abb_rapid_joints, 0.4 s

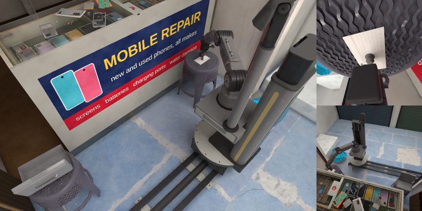R joints 38 74 4 57 -6 49 -123, 560 -357 447, 0 0 -100, 100 0 0, 40. Torso joints 205. Base. Camera -296 890 1638, 48 -41 -78, -66 -75 -1
MoveAbsJ [37.8,74.4,4.4,57.1,-5.7,48.8,-122.7], vmax, fine, tool0;
g_MoveTo 40.0;
Set_torso [204.7];
Set_base [0.0,0.0,0.0];

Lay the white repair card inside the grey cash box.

MoveAbsJ [37.8,74.5,4.5,57.0,-5.8,48.7,-123.0], vmax, fine, tool0;
g_MoveTo 0.0;
